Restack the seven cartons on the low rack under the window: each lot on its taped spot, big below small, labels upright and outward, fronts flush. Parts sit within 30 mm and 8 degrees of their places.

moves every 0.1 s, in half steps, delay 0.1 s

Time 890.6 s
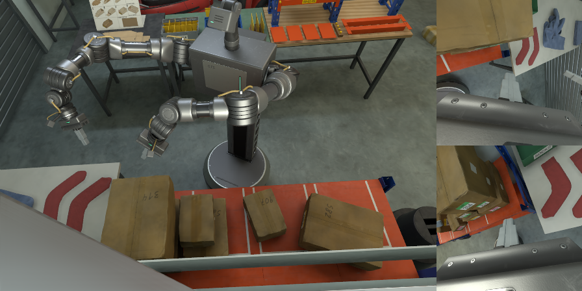C557 R342727418522584450406533514000e361672514 L407727397443582491423451542000e506661399

B439505415
L504498504 B439505415
R506496502500502500500 B438505413
B437505414
B437505414
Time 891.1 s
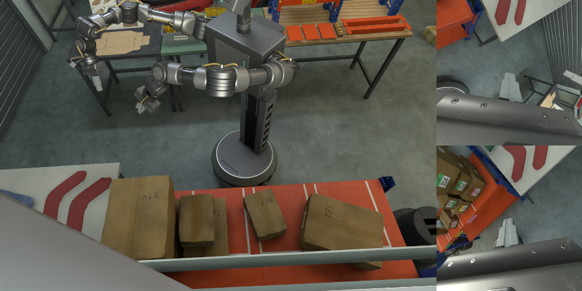C557 R340727492507584446414533539000e382672573 L396727454443582507438451561000e494661426

B438505414
B440505417
B442505420
B444505424
B448504429
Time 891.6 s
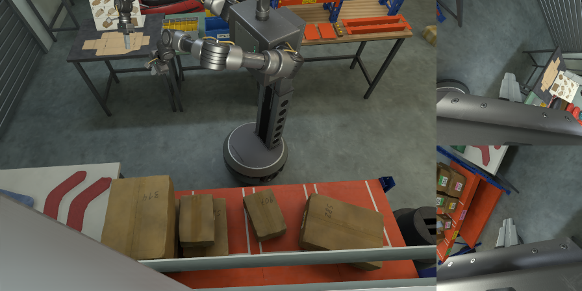C557 R365727578489584446432533566000e437672645 L406727523448582525461451578000e488661468

L502498494 B452504436
R499500492 B456503440
B461503446
B466502453
R496500496 L496502496 B470502460
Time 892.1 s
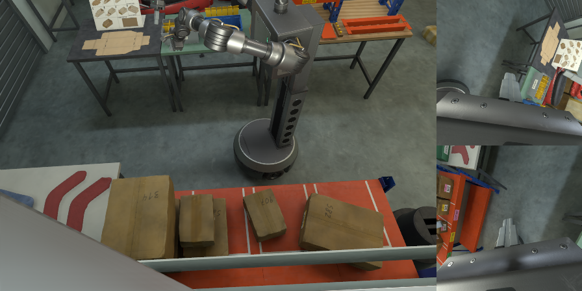C557 R395726624478584450447533578000e472672672 L423727562455582535478451585000e491661488

B475502469
B482501478
L499500494 B488501487
R493502491502498500500 L495502492 B494501493
R493504491 B498501499
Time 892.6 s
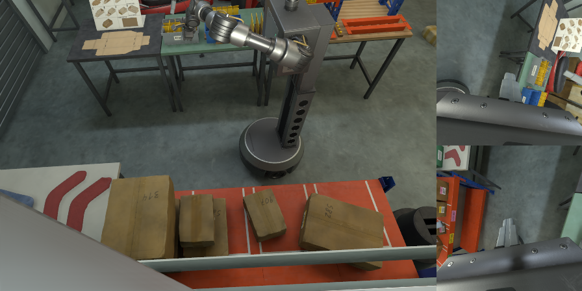C557 R415726646472584453456533584000e496672685 L436727581459582540488451587000e496661500

B501501508
B501501520
B500501531
R500498496 L502498494 B500501543
R501496492500500500500 L503498492 B500501554
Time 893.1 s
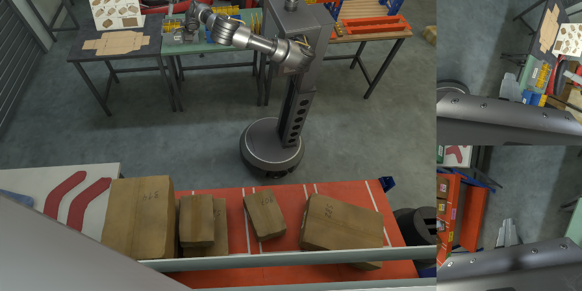C557 R409727634476584451450532580000e486672676 L435727571456582537482451586000e502661492

B500501563
L499502494 B499501569
R500500498 B499501576
B499501580
B500501584
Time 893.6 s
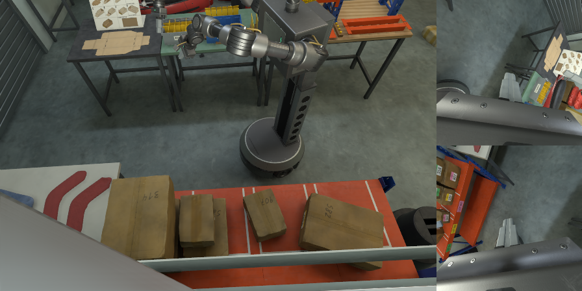C557 R398727593487584447434532568000e467672654 L437727537450582528464451580000e517661476

R502498496 L502498496500498500500 B500501584
B499501582
B499501580
B499501577
B499501572
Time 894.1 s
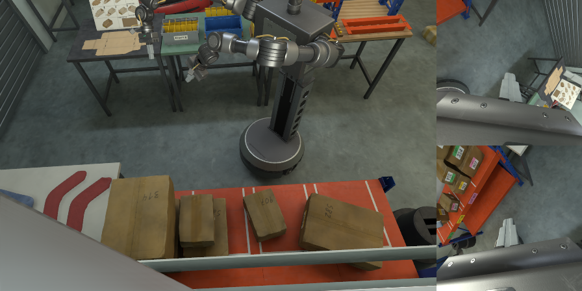C557 R399727529505584446416532543000e443672604 L453727488443582509440451564000e552661455

B499501564
R500500502 L500500502 B499502556
R500500504 B499502547
L500500504 B499502536
R500498506 L500498506 B499502525
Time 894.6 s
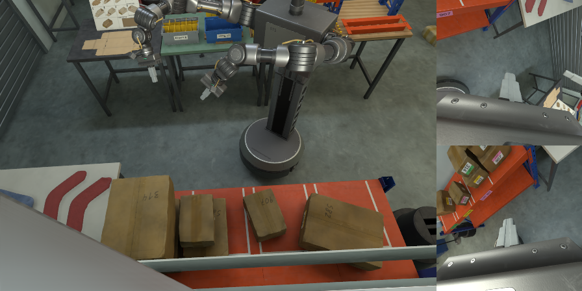C557 R410727490515584448409532525000e437672576 L472727462442582498428451550000e573661450

R498498506 B499502514
R498500506 L498500504500502500500 B501502508
B509502515
B520502527
R503502484 L501502486 B531502537
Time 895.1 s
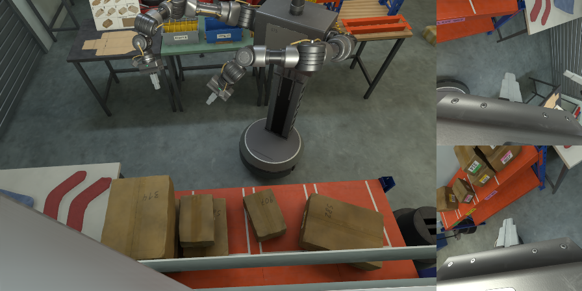C557 R415726476520583448407533517000e435672559 L479726453443582493425452545000e581661446

B539502542
B545503552
L500502498500500500500 B549503558
R504496504 L504496504 B551503562
B549502559
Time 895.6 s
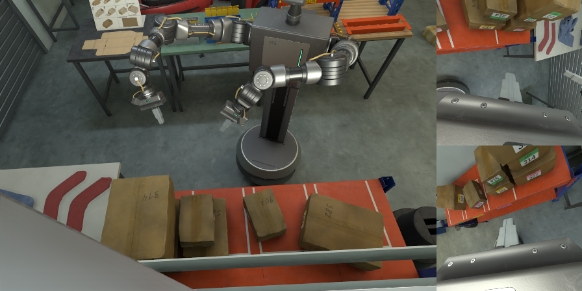C557 R429727417531584455406533496000e430672502 L497727408446582481417451527000e598661425

R506498499 B544502556
B538501548
B529500536
R497494510 L499496512 B519500521
R493494515 L495494516 B509499508
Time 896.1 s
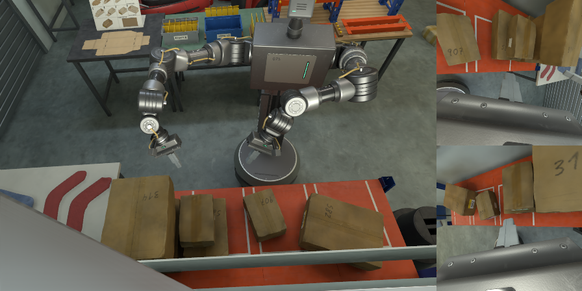C557 R452727371538584462408532479000e434672462 L519728375450582471413451510000e613661414

L493494513
hold
hold
L504502496
hold
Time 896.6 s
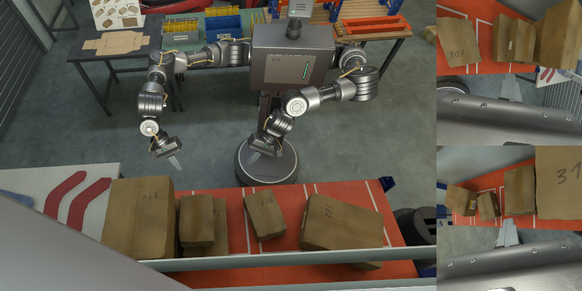C557 R451726370539584461408532478000e434672459 L519727375451582470413451510000e613661412

hold
hold
hold
hold
hold
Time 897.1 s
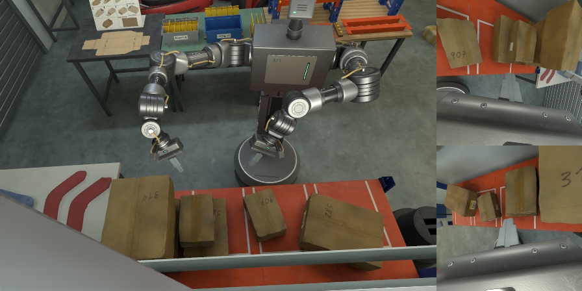C557 R452727369539584462408532477000e434672458 L520727374451582470413451509000e614661412

R515512493 L510512495500498500500 B500500500
R527526490500498502500 L519526494498496498500
R543546486500496502500 L529546490498494496500
R558558479500494504500 L537560487498492496500
R568572474500494504500 L545572484496490496500
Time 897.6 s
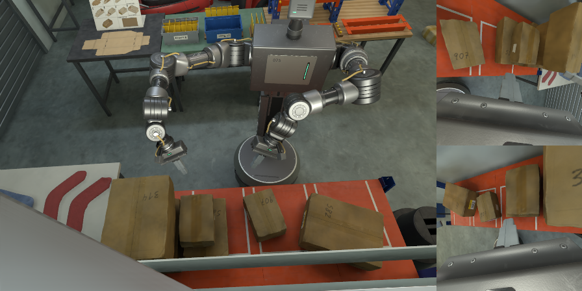C557 R458733367539584462408531476000e435676455 L524733373453582468412453507000e616665410

R577578470498494504500 L554580482497490494500
R581582471498494504500 L554582482497490494500
R581582471500494504500 L554582482497490494500
R581580471500494504500 L551582484497490494500e515538485
R581582471498494504500 L554582482497488492500
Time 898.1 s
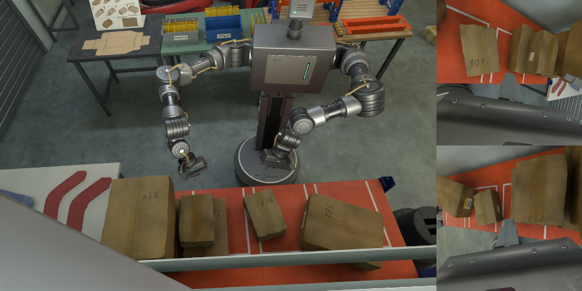C557 R475750360537585464408528471000e440684447 L535751369459583462410457502000e621673406

R579582470498494504500 L554582480497488494500
R579582470498494504500 L554582482497490494500
R579582470500494504500 L553582484497490494500
R579582472500494504500 L554580482497488494500
R581582471498494504500 L554582482497488494500e513546493
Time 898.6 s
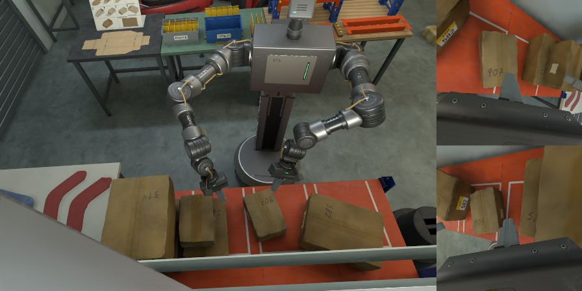C557 R497773352536587466409525466000e455697432 L550773364469584456408462494000e626687402

R579580470498494504500 L554582482497490494500e509548493
R573574472498494504500 L549576486497490494500e510548495
R566568475498494504500 L547568486497490494500e508546495
R552554482500496504500 L535552489496492496500e504536496
R537536487 L525536492e502522498
